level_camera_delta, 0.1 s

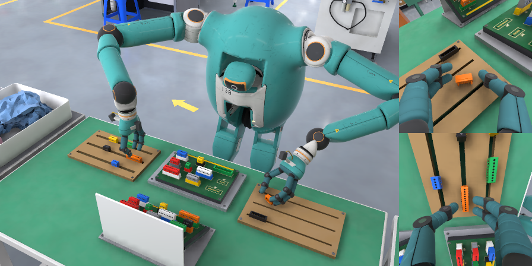R -223 820 1035, 2 100 4, 45 -5 89, 26, tips 0 -22 145, 12 21 146, -12 21 147. L 234 843 842, -66 60 -46, -42 22 88, 48, tips 0 33 145, 12 -32 146, -12 -33 147. Base. Camera 880, 1 58 81, 100 -2 0

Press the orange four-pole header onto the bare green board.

R500500500t500500500i500500500m500500500 L500496500509500485501t500500500i500500500m500500500 B500500500
